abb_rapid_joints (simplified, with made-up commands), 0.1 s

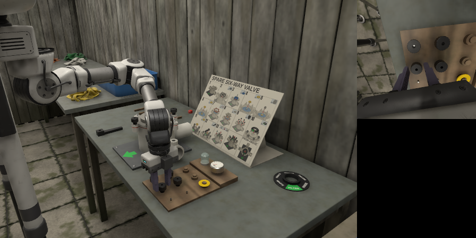R joints -12 89 106 127 101 78 -26, 474 -286 797, 0 0 -100, 100 -1 0, 38. Torso joints 637. Base. Camera 50 -892 1310, 60 72 -37, 76 -65 -3
MoveAbsJ [-12.4,88.6,105.7,127.4,100.7,78.4,-25.6], v10, fine, tool0;
g_MoveTo 37.7;
Set_torso [636.8];
Set_base [0.0,0.0,0.0];

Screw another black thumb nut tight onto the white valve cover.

g_MoveTo 16.1;
Set_base [0.1,0.0,0.0];
